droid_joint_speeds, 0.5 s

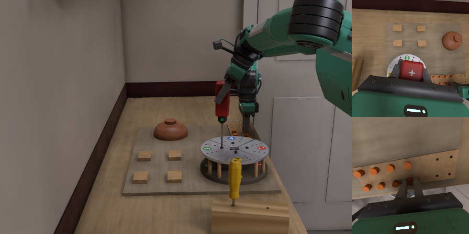R joints 66 60 -92 134 -115 82 -100, 378 -236 37, 1 1 -100, -6 -100 -1, 17. L joints 115 31 -108 123 75 -69 83, 534 56 263, 48 -12 -87, -25 -97 -1, 42. Torso joints 692. Base. Camera 743 1322 635, -5 -95 -32, -100 6 -2

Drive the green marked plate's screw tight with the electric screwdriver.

[0.00, 0.00, 0.00, 0.00, 0.00, 0.00, 0.00, 1.00, 0.00, 0.00, 0.00, 0.00, 0.00, 0.00, 0.00, 0.71, 0.000, 0.000, 0.000, 0.000]
